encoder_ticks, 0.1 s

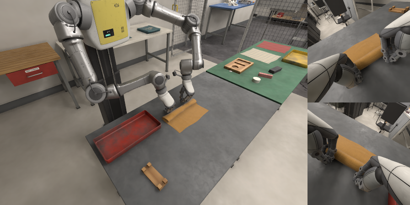R joints 26 13 -55 97 12 -85 76, 528 25 27, -26 22 -94, 95 -13 -29, 0, tips 19 52 131, 28 56 136, 5 48 132, -11 51 131. L joints 57 49 -84 87 -117 42 -129, 552 150 30, -32 -11 -94, -93 22 29, 0, tips 19 -53 132, 21 -61 137, 7 -51 133, -11 -51 131. Torso joints 897. Base. Camera 928 -569 686, -50 57 -65, 76 65 -2
2345,2193,1420,3157,2185,1079,2918,0,19,52,131,28,56,136,5,48,132,-11,51,131,2693,2608,1091,3042,715,2525,577,0,19,-53,132,21,-61,137,7,-51,133,-11,-51,131,897,0,0,2048

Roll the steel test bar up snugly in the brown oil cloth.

2363,2190,1434,3122,2206,1098,2902,0,23,72,120,21,39,128,5,47,131,-11,55,131,2700,2587,1091,2990,759,2520,529,0,24,-75,120,21,-41,128,6,-47,131,-11,-55,131,897,0,0,2048
